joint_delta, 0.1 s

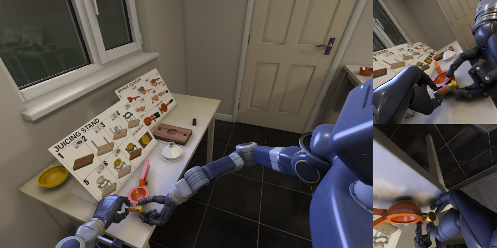R joints 25 55 -84 100 37 -53 -123, 522 86 44, 84 54 -10, -31 30 -90, 31, tips 15 23 124, 24 72 126, 6 68 125, -10 40 66, -21 39 59. L joints 52 72 -90 74 136 -46 -67, 572 118 46, 12 -50 -86, -44 75 -50, 5, tips 15 -32 124, 16 -58 125, 7 -45 63, -10 -43 56, -22 -42 51. Torso joints 401. Base. Camera 162 287 671, 49 -66 -57, -81 -58 -3

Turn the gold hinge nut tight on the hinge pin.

R500492495493481510502504t500500500i500500499m502507500r500500500l500500500 L499500501499500499500495t503472488i506529485m500500500r500500500l500500500 B500500500
